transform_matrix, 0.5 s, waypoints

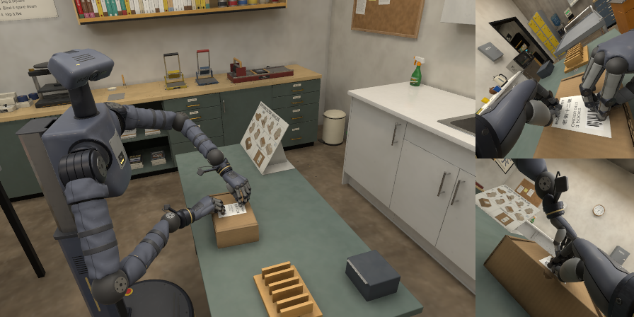R 448 -32 889, 65 31 -69, 62 31 72, 0, tips 12 50 121, 22 50 126, 3 54 127, -13 49 122, -28 49 109. L 540 -28 902, 18 -29 -94, -49 80 -34, 0, tips 13 -44 122, 21 -50 125, 4 -51 126, -13 -51 121, -27 -53 109. Base. Camera 396 -1054 1664, 12 87 -47, 98 -17 -6
right matrix: -0.441 0.617 0.652 0.448 0.897 0.310 0.314 -0.032 -0.008 0.723 -0.690 0.889; gripper: 0.000; thumb: 0.012 0.050 0.121; index: 0.022 0.050 0.126; middle: 0.003 0.054 0.127; ring: -0.013 0.049 0.122; little: -0.028 0.049 0.109
left matrix: -0.855 -0.487 0.178 0.540 -0.518 0.804 -0.292 -0.028 -0.001 -0.342 -0.940 0.902; gripper: 0.000; thumb: 0.013 -0.044 0.122; index: 0.021 -0.050 0.125; middle: 0.004 -0.051 0.126; ring: -0.013 -0.051 0.121; little: -0.027 -0.053 0.109
base: 0.000 0.000 0.000

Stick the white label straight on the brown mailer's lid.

right matrix: -0.441 0.629 0.641 0.448 0.898 0.312 0.311 -0.032 -0.004 0.712 -0.702 0.879; thumb: 0.016 0.048 0.122; index: 0.021 0.044 0.123; middle: 0.004 0.048 0.124; ring: -0.012 0.047 0.122
left matrix: -0.855 -0.487 0.177 0.493 -0.518 0.804 -0.292 -0.006 0.000 -0.341 -0.940 0.897; thumb: 0.015 -0.047 0.121; index: 0.021 -0.047 0.124; middle: 0.004 -0.049 0.124
